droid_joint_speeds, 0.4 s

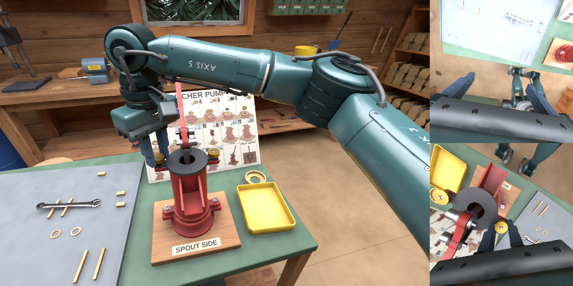R joints 102 5 -84 77 -80 100 -149, 458 36 248, 0 -1 -100, -67 74 -1, 25. L joints 0 126 23 98 130 -103 20, 346 388 397, 0 0 -100, 0 -100 0, 110. Torso joints 410. Base. Head -11 34. Camera 116 -17 506, 81 -16 -57, -20 -98 0

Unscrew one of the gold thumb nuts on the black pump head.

[0.00, 0.00, 0.00, 0.01, 0.00, 0.00, -0.06, 0.81, 0.00, 0.00, 0.00, 0.00, 0.00, 0.00, 0.00, 0.00, 0.000, 0.000, 0.000, 0.000, 0.00, 0.00]
